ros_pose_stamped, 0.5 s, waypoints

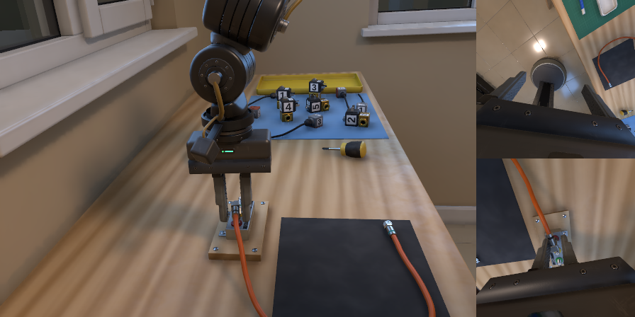R 545 -506 52, 0 0 -100, 75 -67 0, 22. L 457 -5 306, 0 0 -100, 0 -100 0, 110. Camera 843 -66 370, -53 -75 -40, -80 60 -6
right_pose: {position: {x: 0.5449, y: -0.5062, z: 0.0516}, orientation: {x: -0.913, y: -0.408, z: -0.002, w: 0.001}}
right_gripper: {position: 0.0217}
left_pose: {position: {x: 0.4571, y: -0.0048, z: 0.3058}, orientation: {x: -1.000, y: 0.000, z: 0.000, w: 0.000}}
left_gripper: {position: 0.1100}

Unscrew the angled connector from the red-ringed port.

right_pose: {position: {x: 0.5449, y: -0.5054, z: 0.0514}, orientation: {x: -0.950, y: -0.311, z: -0.002, w: 0.001}}
right_gripper: {position: 0.0000}
left_pose: {position: {x: 0.4572, y: -0.0045, z: 0.3058}, orientation: {x: -1.000, y: 0.000, z: 0.000, w: 0.000}}
